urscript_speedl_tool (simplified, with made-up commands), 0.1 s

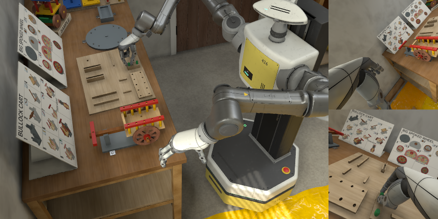R -219 1126 1341, 2 96 -26, -96 -5 -26, 0, tips 17 39 134, 17 64 135, 7 47 72, -11 45 64. L 32 880 592, 0 100 0, 100 0 -5, 104, tips 9 10 133, 25 -112 135, 7 -113 135, -11 -113 131. Base. Camera 1174, -3 74 67, 100 3 0

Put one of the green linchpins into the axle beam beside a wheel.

right: speedl(in_tool([0.000, 0.000, 0.000, 0.00, 0.00, 0.00]), a=5)
right: rq_move(254)
right: set_thumb([0.000, 0.000, 0.000])
right: set_index([0.000, 0.000, 0.000])
right: set_middle([0.000, 0.000, 0.000])
right: set_ring([0.000, 0.000, 0.000])
left: speedl(in_tool([0.000, 0.000, 0.000, 0.00, 0.00, 0.00]), a=5)
left: rq_move(0)
left: set_thumb([0.000, 0.000, 0.000])
left: set_index([0.000, 0.000, 0.000])
left: set_middle([0.000, 0.000, 0.000])
left: set_ring([0.000, 0.000, 0.000])
set_base([0.000, 0.000, 0.00])
